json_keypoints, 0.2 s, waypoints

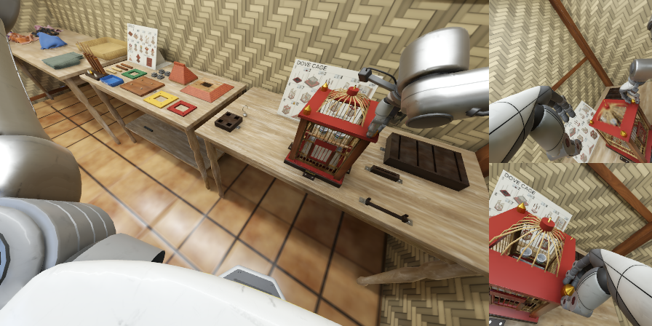R 610 -219 277, 0 0 -100, 86 -51 0, 20, tips 16 32 134, 27 68 136, 7 69 135, -11 46 60. L 634 149 581, 22 -26 -94, -60 72 -34, 42, tips 14 -22 134, 25 -80 135, 7 -80 135, -11 -80 131. Base. Camera 129 24 583, 61 20 -77, 31 -95 0
{"right": {"points": [609.9, -218.4, 396.9, 592.9, -208.6, 276.9, 627.3, -229.2, 277.0], "thumb": [15.5, 32.4, 134.4], "index": [27.1, 68.1, 135.7], "middle": [6.8, 69.3, 135.5], "ring": [-10.8, 46.2, 60.1]}, "left": {"points": [607.9, 180.5, 693.9, 615.6, 171.5, 570.5, 653.0, 127.0, 591.6], "thumb": [13.9, -21.9, 133.8], "index": [25.3, -80.2, 135.3], "middle": [6.5, -79.7, 135.4], "ring": [-11.0, -80.2, 131.3]}, "base": [0.0, 0.0, 0.000]}

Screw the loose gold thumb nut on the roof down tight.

{"right": {"points": [609.9, -218.2, 400.7, 589.4, -211.3, 280.7, 630.7, -226.3, 280.8], "thumb": [15.1, 29.4, 134.3], "index": [27.1, 71.6, 135.6], "middle": [6.8, 72.4, 135.4], "ring": [-10.8, 45.4, 60.7]}, "left": {"points": [607.9, 180.7, 693.8, 615.6, 171.7, 570.5, 653.0, 127.1, 591.6], "thumb": [13.4, -21.8, 133.8], "ring": [-11.1, -80.8, 131.3]}}
